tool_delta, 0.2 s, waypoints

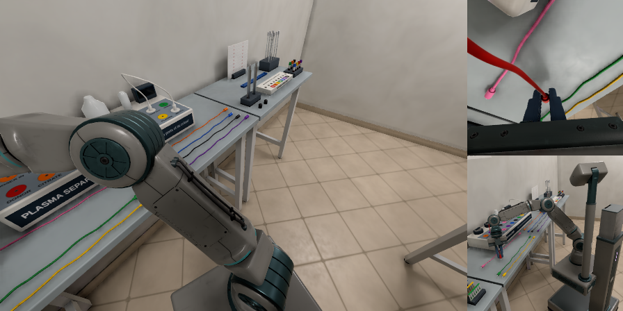R -514 414 83, -2 95 -32, 100 5 7, 12. Base. Camera 452, 0 69 73, 100 0 0

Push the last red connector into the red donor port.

R534513431504546467488 B500500500
